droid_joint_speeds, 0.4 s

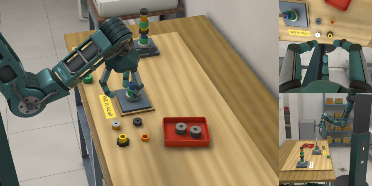R joints -65 12 111 33 -97 135, 186 373 194, 0 0 -100, 54 -84 0, 52, tips 0 -34 152, 30 17 152, -30 17 152. Torso joints 822. Base. Camera 878 -333 962, -52 59 -62, 75 67 0

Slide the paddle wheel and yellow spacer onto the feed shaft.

[0.17, -0.26, -0.47, 0.06, 0.52, -0.53, 0.65, 0.000, 0.000, 0.000, 0.000, 0.000, 0.000, 0.000, 0.000, 0.000, 0.000, 0.000, 0.000, 0.000]
